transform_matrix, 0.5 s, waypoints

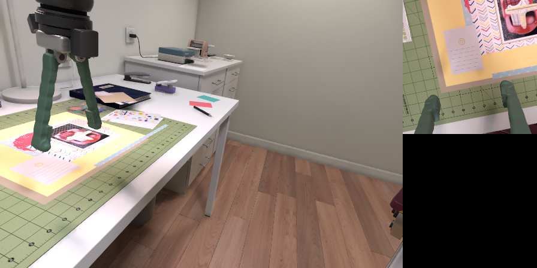R 498 -528 853, 3 -6 -100, -85 -52 1, 92. Camera 566 -112 1036, -61 -69 -39, -78 61 13
matrix: 0.521 -0.853 0.028 0.498 -0.851 -0.522 -0.056 -0.528 0.062 0.005 -0.998 0.853; gripper: 0.092

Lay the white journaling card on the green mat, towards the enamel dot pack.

done
